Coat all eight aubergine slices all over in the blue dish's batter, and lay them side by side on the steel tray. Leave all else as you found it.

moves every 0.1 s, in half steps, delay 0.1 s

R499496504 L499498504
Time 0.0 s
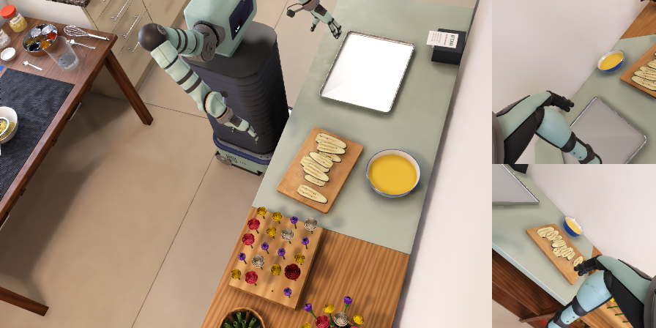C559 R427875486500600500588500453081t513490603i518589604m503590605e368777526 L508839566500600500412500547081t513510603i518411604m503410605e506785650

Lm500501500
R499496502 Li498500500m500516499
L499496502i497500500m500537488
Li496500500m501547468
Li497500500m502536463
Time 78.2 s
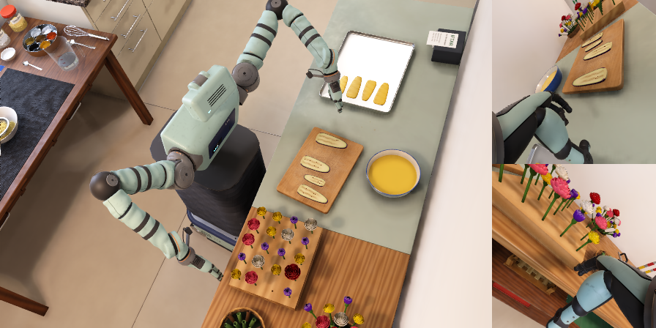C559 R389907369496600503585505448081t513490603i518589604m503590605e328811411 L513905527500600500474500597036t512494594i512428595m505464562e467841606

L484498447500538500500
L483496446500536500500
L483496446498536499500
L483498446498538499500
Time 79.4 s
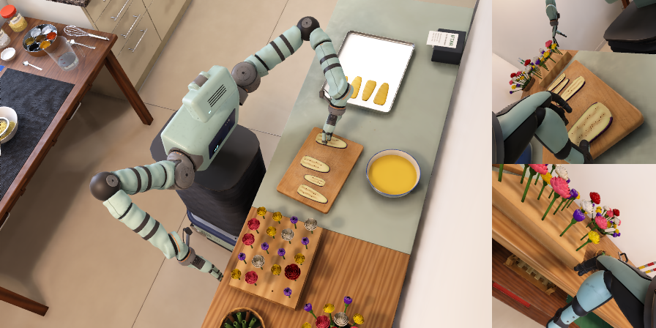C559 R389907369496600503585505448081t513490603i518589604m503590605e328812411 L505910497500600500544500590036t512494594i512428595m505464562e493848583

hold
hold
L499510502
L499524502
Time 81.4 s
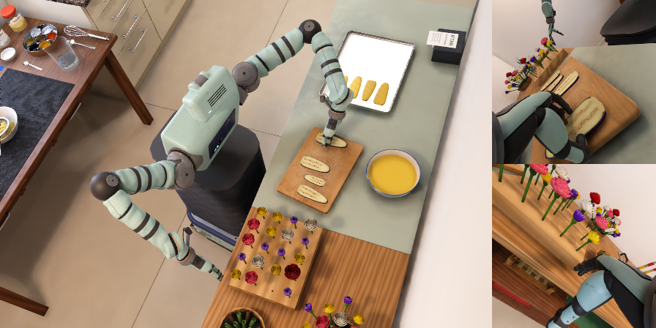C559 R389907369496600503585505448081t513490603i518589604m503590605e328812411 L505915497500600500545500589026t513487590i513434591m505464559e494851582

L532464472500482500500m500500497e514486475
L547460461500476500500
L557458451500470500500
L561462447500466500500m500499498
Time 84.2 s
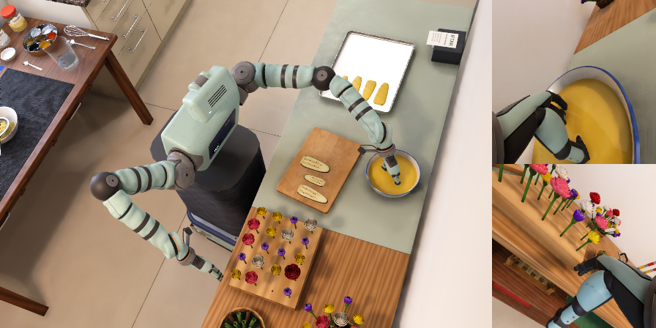C559 R389907369496600503585505448081t513490603i518589604m503590605e327812411 L557919451500600500453500588026t513486590i513434591m505463554e503858529

L497494503
L497492503
hold
L499492502
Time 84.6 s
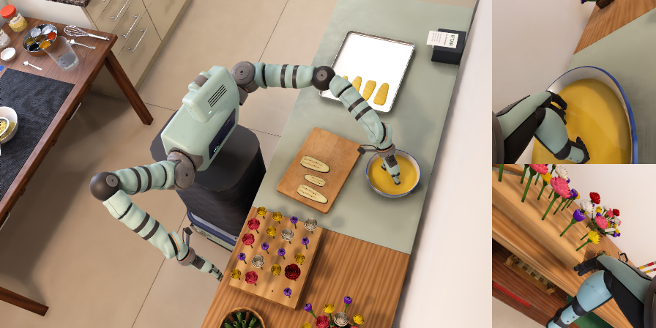C559 R389907369496600503585505448081t513490603i518589604m503590605e327812411 L557918452500600500453500588026t513486590i513434591m505463554e503858529

hold
L497494503
L497494503
L497492503
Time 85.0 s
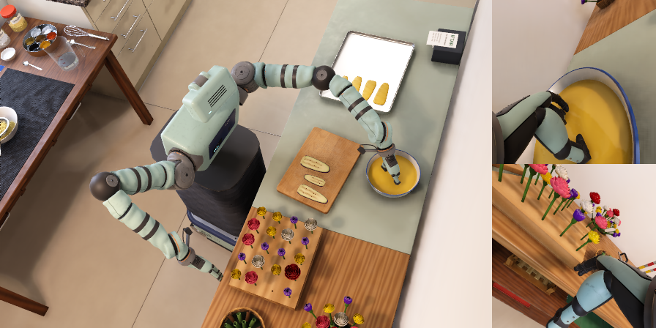C559 R389907369496600503585505448081t513490603i518589604m503590605e327812411 L557918452500600500453500588026t513486590i513434591m505463554e503857529

hold
L499494502
L499492502
hold
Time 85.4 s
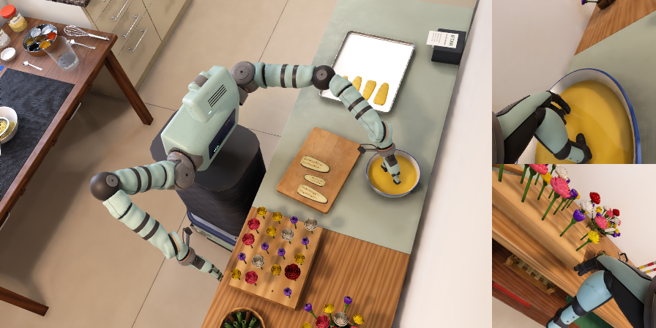C559 R389907369496600503585505448081t513490603i518589604m503590605e327812411 L557917451500600500453500588026t513486590i513434591m505463554e503857529

L497494503
L497494503
L499492504
hold
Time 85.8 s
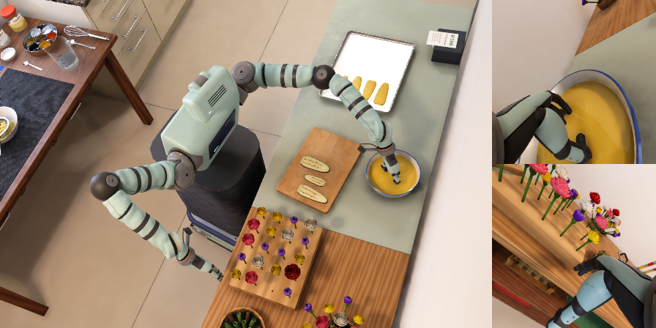C559 R389907369496600503585505448081t513490603i518589604m503590605e327812411 L557916452500600500453500588026t513486590i513434591m505463554e503856530

L499494502
L499494502
L497492503
L497492503
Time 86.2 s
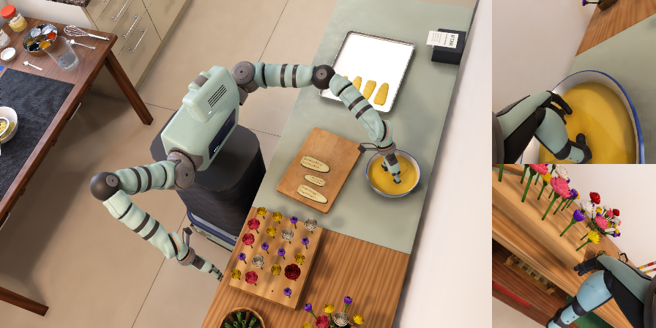C559 R389907369496600503585505448081t513490603i518589604m503590605e327812411 L557915452500600500453500588026t513486590i513434591m505463554e503856530

hold
L497494503
L497492503
hold
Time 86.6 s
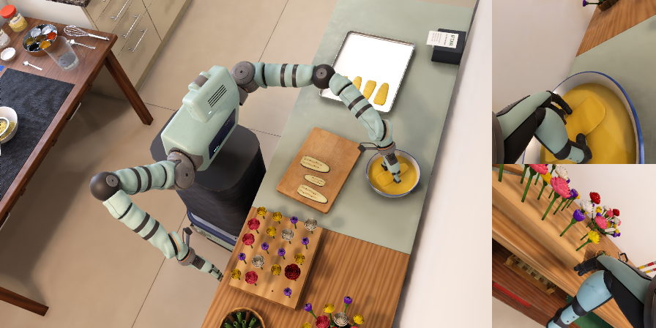C559 R389907369496600503585505448081t513490603i518589604m503590605e327812411 L557915452500600500453500588026t513486590i513434591m505463554e503856530

L499494502
L499492502
hold
L497494503
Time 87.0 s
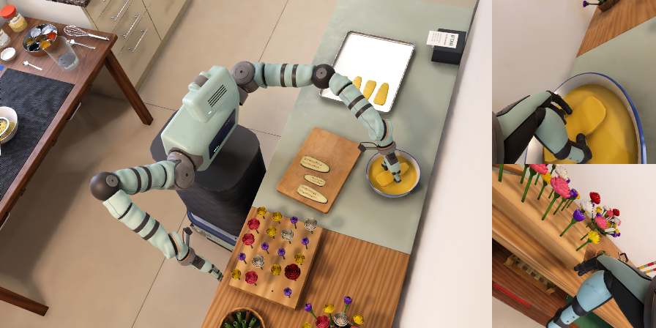C559 R389907369496600503585505448081t513490603i518589604m503590605e327812411 L557914451500600500453500588026t513486590i513434591m505463554e503855530

L497494503
L497492503
L497492503
hold
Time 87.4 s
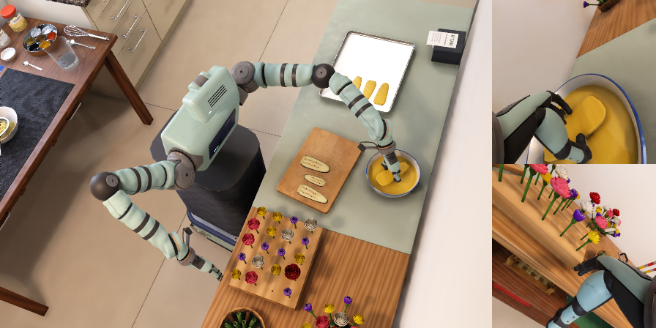C559 R389907369496600503585505448081t513490603i518589604m503590605e327812411 L557913452500600500453500588026t513486590i513434591m505463554e503855530

L497494503
L497492503
hold
L499494502
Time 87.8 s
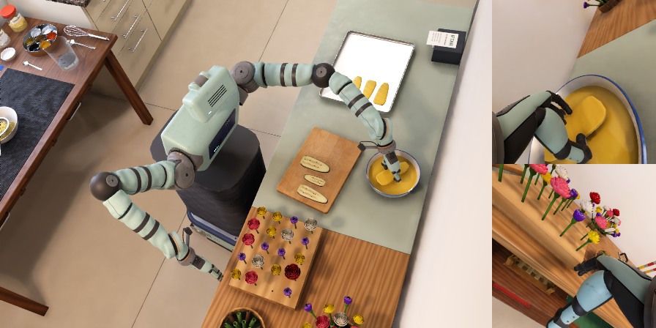C559 R389907369496600503585505448081t513490603i518589604m503590605e327812411 L557912452500600500453500588026t513486590i513434591m505463554e503855530

L499494502
L497494503
L499492504e498494493
Le498496493
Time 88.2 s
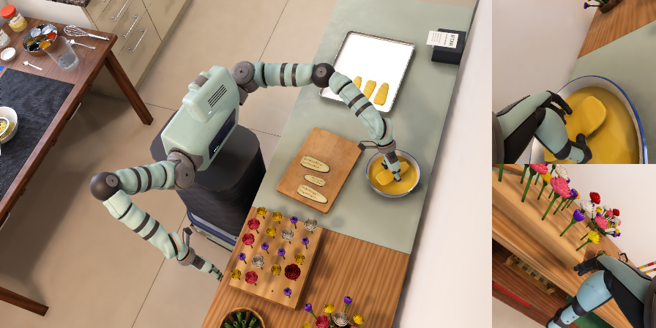C559 R389907369496600503585505448081t513490603i518589604m503590605e327812411 L557912452500600500452500588026t513486590i513434591m505463554e503854530

hold
hold
L497474503
L496452507500498500500
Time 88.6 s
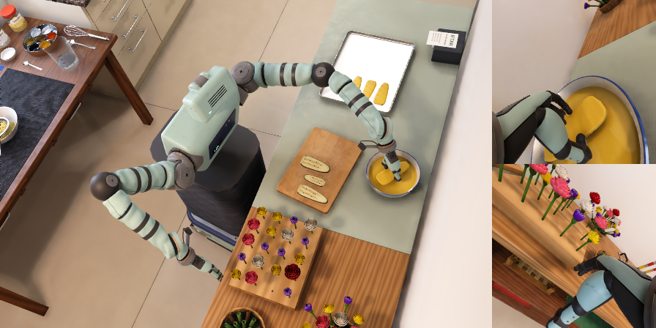C559 R389907369496600503585505448081t513490603i518589604m503590605e327812411 L557910452500600500452500588026t513486590i513434591m505463554e503852530

L497450537500494500500
L498460570500490500500
L499476594499488502500
L500492608499486502500e494474590
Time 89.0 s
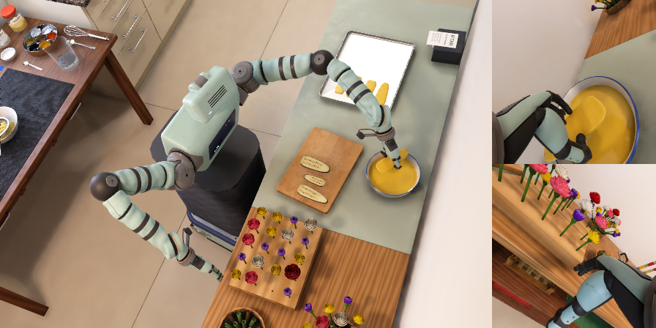C559 R389907369496600503585505448081t513490603i518589604m503590605e327812411 L557902462501600500448500585026t513486590i513434591m505463554e503846538

L499498612500484500500e488472587
L499498612500484500500
L499498612502484501500
L499498612502484501500
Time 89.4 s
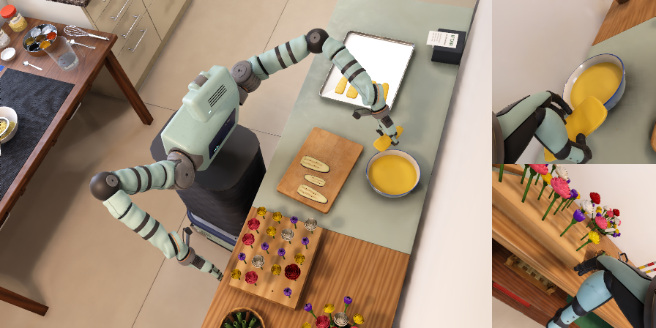C559 R389907369496600503585505448081t513490603i518589604m503590605e327812411 L557902489501600499437501577026t513486590i513434591m505463554e499840564

L499496612502484501500
L499496612502486501500
L500498611502486501500
L500498611500484500500
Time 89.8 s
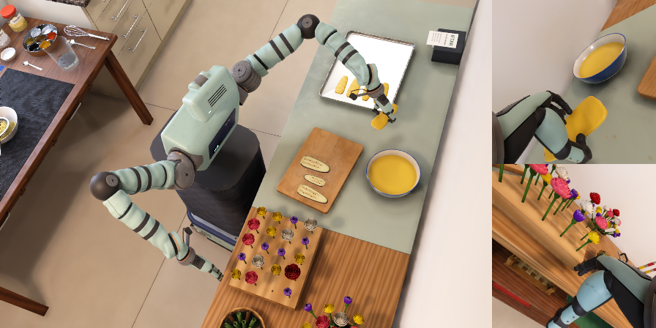C559 R389907369496600503585505448081t513490603i518589604m503590605e327812411 L557902513500600500428500570026t513486590i513434591m505463554e491840582

L502498609500484500500
L504498609502484501500
L513498608502484501500
L521500608500484500500
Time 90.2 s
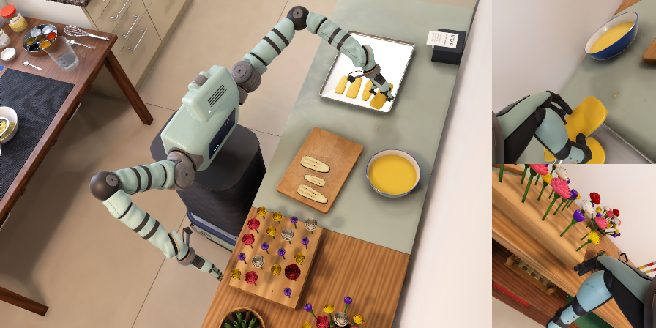C559 R389907369496600503585505448081t513490603i518589604m503590605e328812411 L559902537500600500420500560026t513486590i513434591m505463554e483842594

L528500603500484500500
L534502602502484501500
L539502602503484500500
L543504597501484498500e512502489
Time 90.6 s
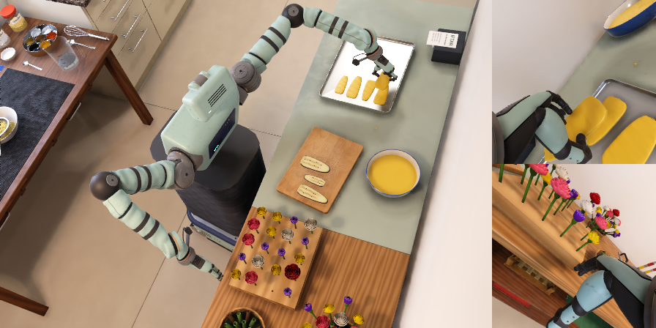C559 R389907369496600503585505448081t513490603i518589604m503590605e328812411 L567903560500600500413500550026t513486590i513434591m505463554e480843598

L541514590501486498500
L536524581501488498500
L524546552501490498500
L510560522
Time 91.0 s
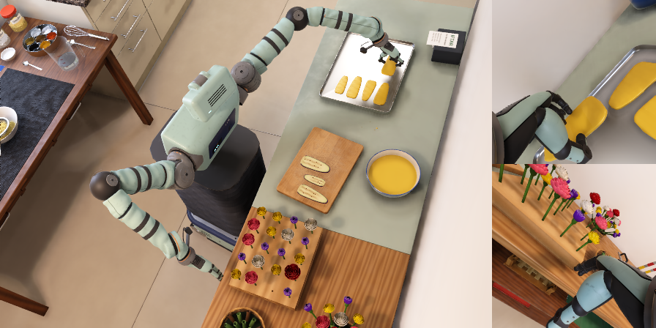C559 R389907369496600503585505448081t513490603i518589604m503590605e328812411 L575910577500600500409500542026t513486590i513434591m505463554e484846594

L500548506
L497528500
L497512500
hold
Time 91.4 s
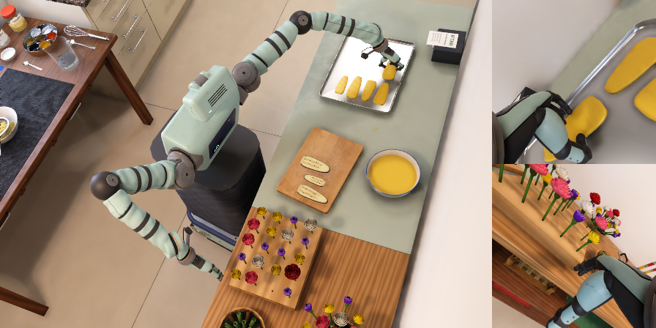C559 R389907369496600503585505448081t513490603i518589604m503590605e328812411 L575918578500600500409500541026t513486590i513434591m505463554e486849593

hold
hold
hold
hold
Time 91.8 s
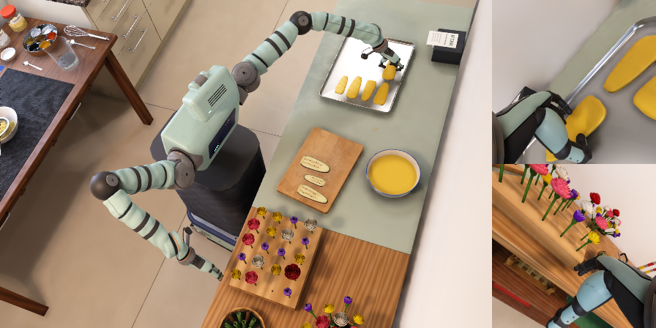C559 R389907369496600503585505448081t513490603i518589604m503590605e328812411 L575918578500600500409500541026t513486590i513434591m505463554e486849593

L497494497
hold
L497494497
hold
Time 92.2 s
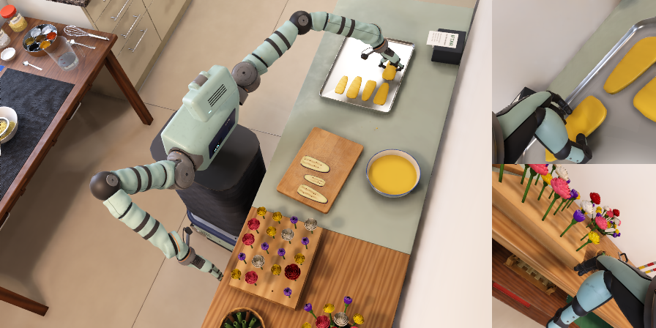C559 R389907369496600503585505448081t513490603i518589604m503590605e328812411 L575918577500600500409500541026t513486590i513434591m505463554e486849593

hold
Li500503500
Lt500499500i500501500
Lt500501500i500499500
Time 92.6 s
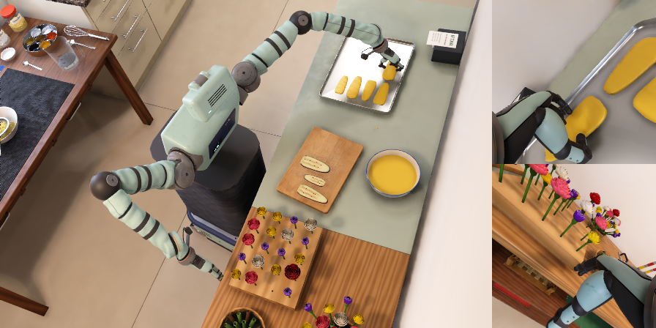C559 R389907369496600503585505448081t513490603i518589604m503590605e328812411 L575918577500600500409500541026t513486590i513434592m505463554e486849593

Lt499502500
Lt500503500i500497500
Lt500505502i500496502m500501503
Lm500500505
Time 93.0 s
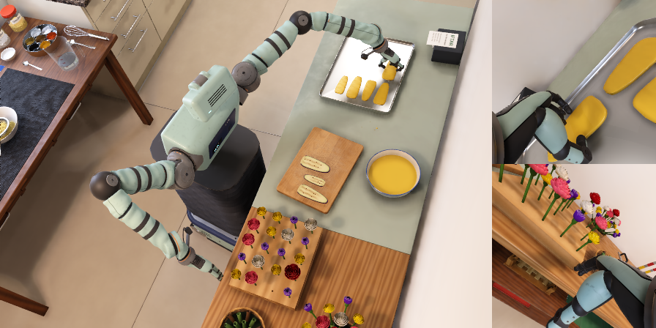C559 R389907369496600503585505448081t513490603i518589604m503590605e328812411 L575918577500600500409500541030t513489591i513431592m505463555e486849593

Lm500501506
L497492500t500503502i500498502m500500505
L497472500
L495448496499502502500
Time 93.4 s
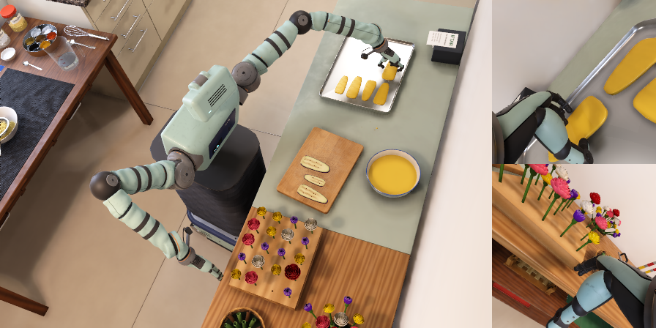C559 R389907369496600503585505448081t513490603i518589604m503590605e328812411 L575915577500600500409500541035t513493593i513428595m505463561e485848594

L481438479499510502500m500500501
L463444458500518500500
L447464439500528500500
L435486426500534500500
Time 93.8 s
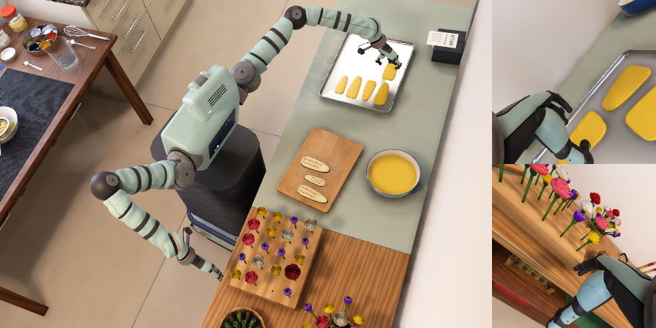C559 R389907369496600503585505448081t513490603i518589604m503590605e328812411 L568905569500600500415500553036t513494594i513428595m505463562e480844598

L430494419499536502500
L431496418499538502500
L431498418499538502500
L430498419499538502500
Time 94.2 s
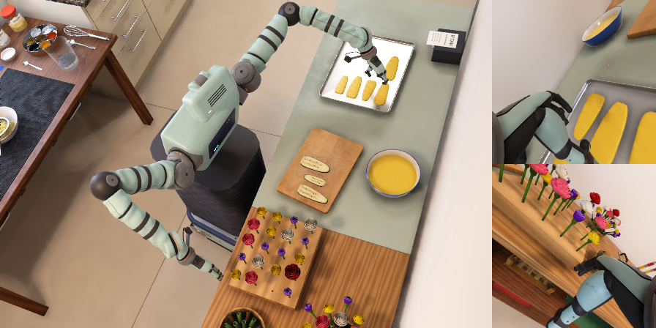C559 R389907369496600503585505448081t513490603i518589604m503590605e328812411 L555905554500600500430500572036t513494594i513428595m505463562e476843601

L430498419499538502500
L430498419499536502500
L430498419499536502500
L431498418499538502500
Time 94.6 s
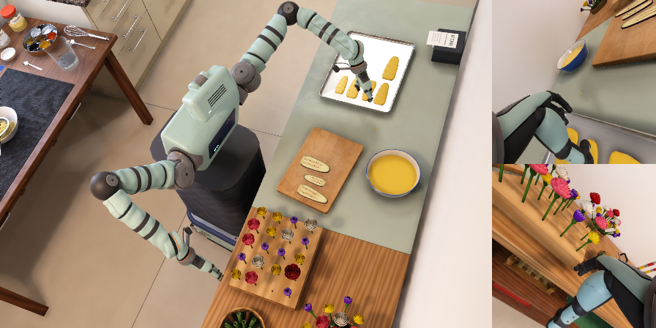C559 R389907369496600503585505448081t513490603i518589604m503590605e328812411 L539905534500600500456500590036t513494594i513428595m505463562e476843601

L431498418499538502500
L430498419499538502500e525492474
L430498419499538502500
L430496419499536502500
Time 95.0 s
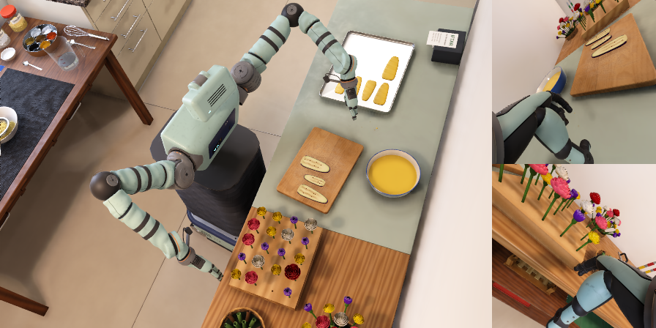C559 R389907369496600503585505448081t513490603i518589604m503590605e328811411 L524905516500600500483500599036t513494594i513428595m505463562e481842596

L431498420499536502500
L431498420499536502500
L431498420500536500500e538492446
L433498422500536500500e539490436
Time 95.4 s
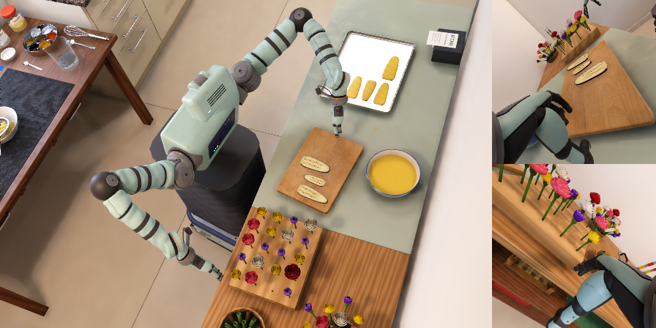C559 R389907369496600503585505448081t513490603i518589604m503590605e328811411 L509905498500600501510499599036t513494594i513428595m505463562e489841586

L431496420499536502500e538492430
L431496420499536502500
L433498422497536500500
L438504428497534500500
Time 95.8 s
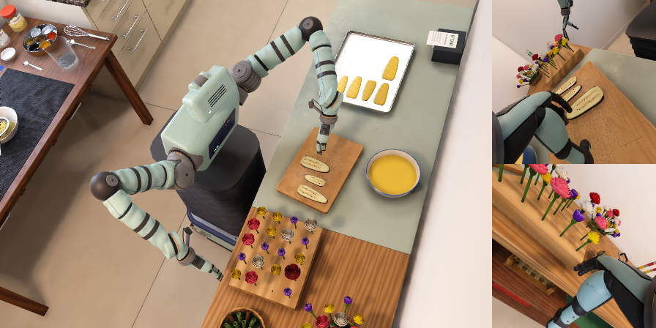C559 R389907369496600503585505448081t513490603i518589604m503590605e328812411 L494905480500600501537499593036t513494594i513428595m505463562e497840570

L453516447500524500500
L471526470500514500500
L486518488
L496504499497502500500
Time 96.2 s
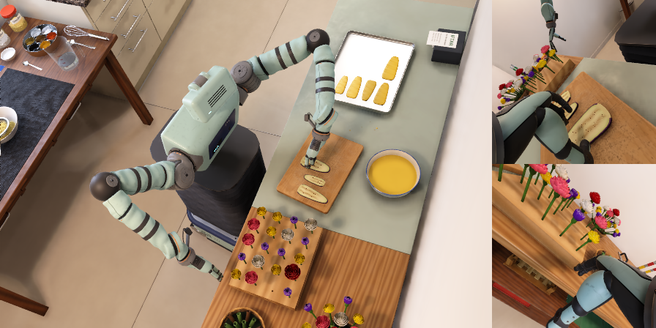C559 R389907369496600503585505448081t513490603i518589604m503590605e328812411 L487909471500600501549499587036t513494594i513428595m505463562e501842560

hold
hold
hold
hold
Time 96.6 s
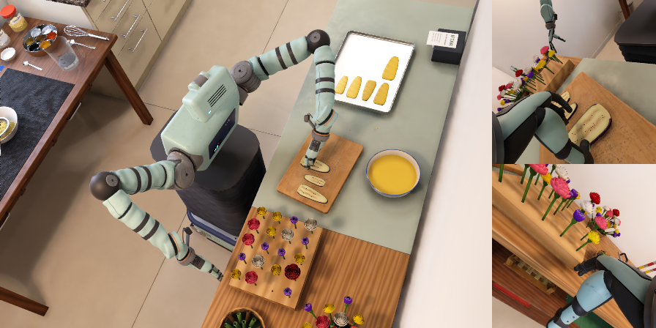C559 R389907369496600503585505448081t513490603i518589604m503590605e328812411 L487909471500600500549500587036t513494594i513428595m505463562e501842560

L502498504
hold
hold
hold
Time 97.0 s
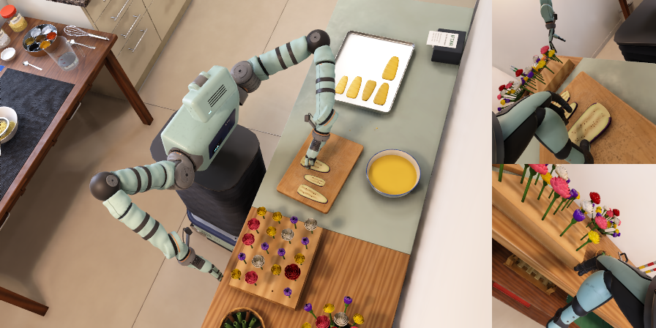C559 R389907369496600503585505448081t513490603i518589604m503590605e328812411 L487910472500600500549500587036t513494594i513428595m505463562e501843560

L499512502
L499526502500502500500e505510488
L499530502
L499526502500502500500
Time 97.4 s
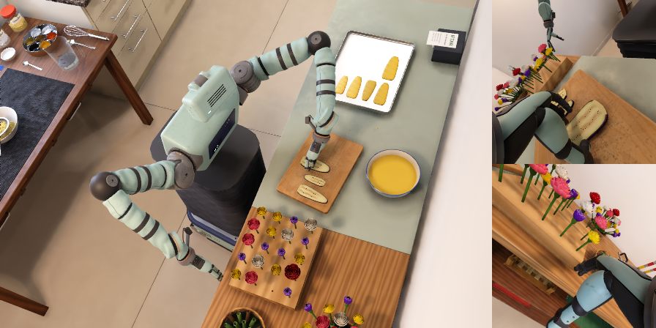C559 R389907369496600503585505448081t513490603i518589604m503590605e328811411 L487914472500600500550500587036t513494594i513428595m505463562e501844559

L497516503
hold
Lt500495497i500505497
hold
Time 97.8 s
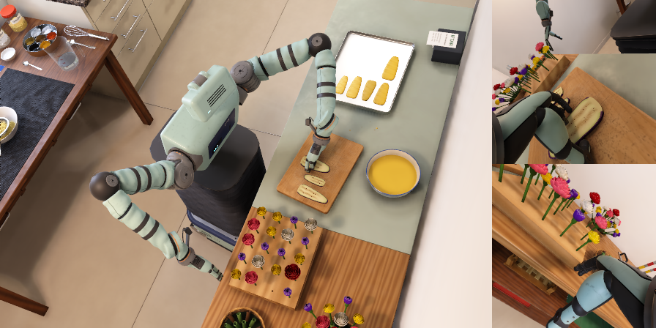C559 R389907369496600503585505448081t513490603i518589604m503590605e328811411 L487916472500600500551500586035t513493593i513428594m505463562e502845558

Lt500495497
Lt500496499i500503499
Li500501499
Lt500496499i500504499m500500498
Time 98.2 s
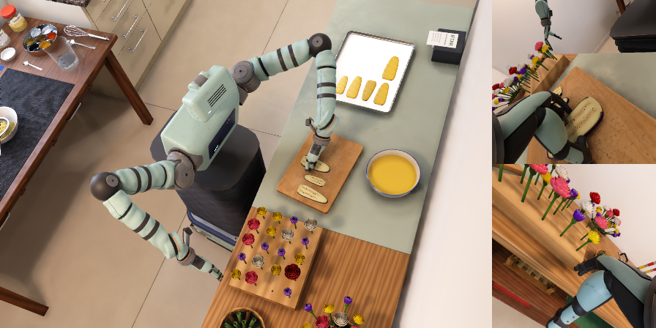C559 R389907369496600503585505448081t513490603i518589604m503590605e328811411 L487917472500600500551500586028t513488591i513432591m505463562e502846558

L499492502t500495499m500500497
L499482502
L513474498500494500500i500504500m500500497
L536466491500484500500m500500497
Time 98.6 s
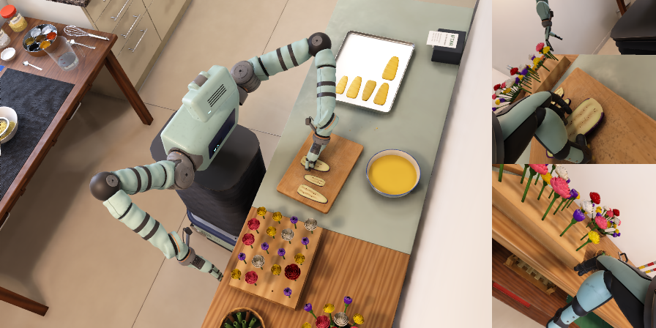C559 R389907369496600503585505448081t513490603i518589604m503590605e328811411 L488914471500600500549500587026t513486590i513433591m505463559e501844559

L557460486500476500500
L571458482500470500500t501496500m500500497
L579460478500466500500e499482486
L582466478498464499500e498482477
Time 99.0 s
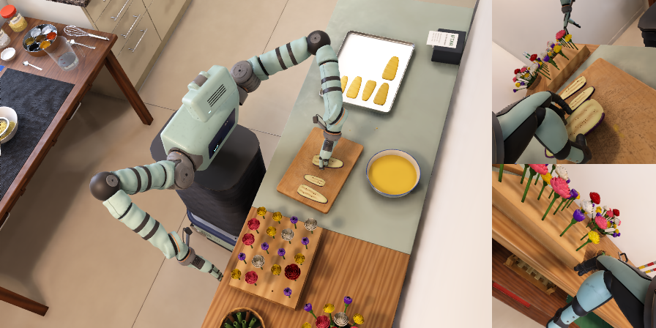C559 R389907369496600503585505448081t513490603i518589604m503590605e328811411 L504906467499600500529500596025t513486591i513434592m505463556e501841557

L585476478500464497500
L588486477500462497500
L588494477500462500500
L588496477500462500500
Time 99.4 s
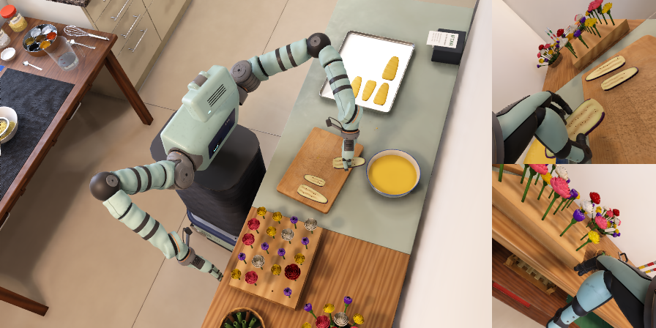C559 R389907369496600503585505448081t513490603i518589604m503590605e328811411 L523902462499600500502500600025t514486591i513434592m505463555e501840551

L589498476500460497500e503502450
L589498476500460497500e502504442
L589498476500462497500e502514439
L589498476500462497500e499518433
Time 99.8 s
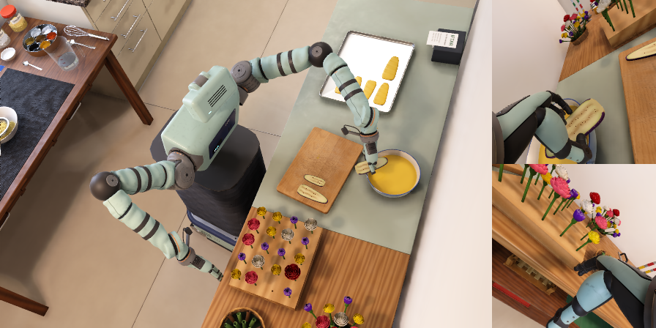C559 R389907369496600503585505448081t513490603i518589604m503590605e327812411 L543902456498600500473499596025t514486591i513434592m505463555e502842540

L581498479500464497500
L564498484500472497500
L540498490500482497500
L515498497500492497500
